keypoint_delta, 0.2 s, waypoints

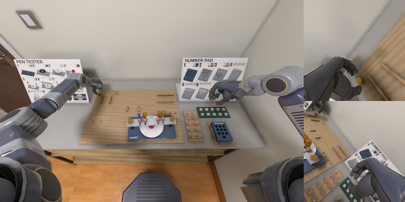R 293 415 330, 0 100 0, -38 0 93, 18, tips 15 30 124, 24 64 125, 6 63 126, -10 41 66, -22 39 59. L -389 611 575, -17 99 3, -18 0 -98, 34, tips 15 -22 124, 24 -71 125, 7 -72 125, -10 -41 66, -21 -39 59. Base. Head 0 52. Camera 676, 0 79 62, 100 0 0

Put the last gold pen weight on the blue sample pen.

R500500500499500504502500495t500500500i500500500m500499500r500500499l500500499 L489507506499501497501500506t500500500i500501500l500500500 B500500500
